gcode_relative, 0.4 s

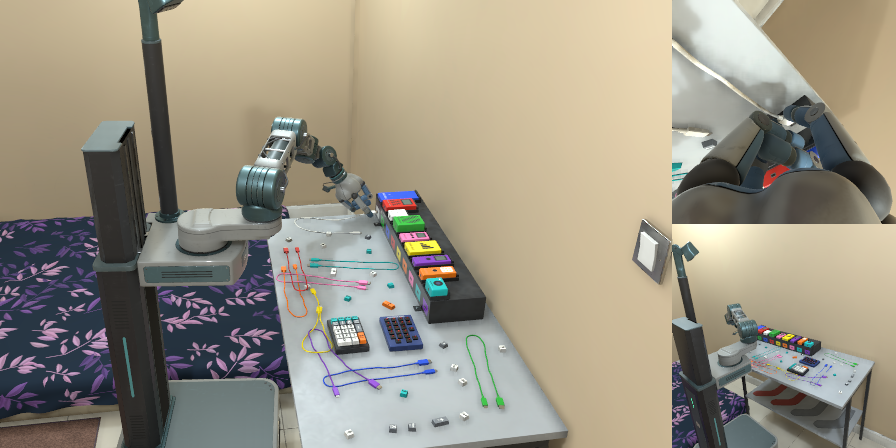R 571 460 39, 61 3 -80, 78 16 60, 0, tips 0 21 128, 12 0 159, 0 -19 96, -17 0 162. Base. Camera 321 -1707 1115, 6 89 -46, 100 -6 2

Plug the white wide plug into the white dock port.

G91 G1 X2.3 Y0.6 Z4.6 A-0.9 B7.3 C0.0 S0.0
